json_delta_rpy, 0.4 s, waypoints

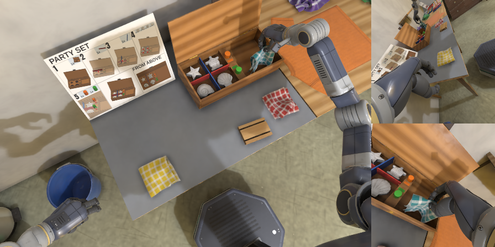R 672 -367 161, 2 0 -100, 100 2 2, 0, tips 16 42 122, 24 55 124, 6 55 124, -10 43 56, -22 42 51. L 416 464 174, 5 -13 -99, -30 94 -13, 29, tips 14 -25 124, 24 -69 125, 7 -69 125, -10 -40 66, -21 -39 59. Base. Camera 303 173 946, 29 -14 -95, -47 -88 -1

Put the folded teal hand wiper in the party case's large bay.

{"right": {"position": {"x": 8.7, "y": 0.4, "z": -27.0}, "rotation": {"roll": -0.2, "pitch": -2.9, "yaw": 0.0}, "thumb": {"thumb_x": 0.7, "thumb_y": 7.5, "thumb_z": -2.9}, "index": {"index_x": -1.7, "index_y": -3.4, "index_z": -1.2}, "middle": {"middle_x": -0.5, "middle_y": -3.0, "middle_z": -1.1}, "ring": {"ring_x": 0.0, "ring_y": -0.2, "ring_z": 0.3}, "little": {"little_x": 0.7, "little_y": 0.1, "little_z": 0.7}}, "left": {"position": {"x": 0.0, "y": 0.1, "z": -0.1}, "rotation": {"roll": 0.2, "pitch": -0.1, "yaw": 0.0}, "thumb": {"thumb_x": 0.1, "thumb_y": 0.2, "thumb_z": 0.0}, "index": {"index_x": 0.0, "index_y": -0.1, "index_z": 0.0}, "middle": {"middle_x": -0.1, "middle_y": 1.7, "middle_z": -0.1}, "ring": {"ring_x": -0.1, "ring_y": 0.0, "ring_z": 0.2}, "little": {"little_x": 0.2, "little_y": 0.0, "little_z": 0.0}}, "base": {"forward": 0.0, "left": 0.1, "turn_left": 0.0}}
